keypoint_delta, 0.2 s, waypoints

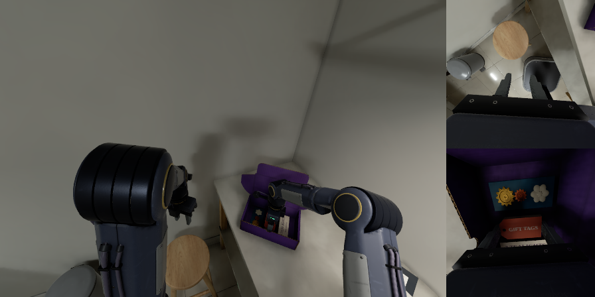R 222 730 449, 0 100 -1, 38 1 93, 84. L -155 594 377, -1 100 0, 94 1 -33, 40. Base. Camera 761, 0 57 82, 100 0 0

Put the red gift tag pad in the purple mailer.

R500513500505500513495499488 L500500500 B500500500
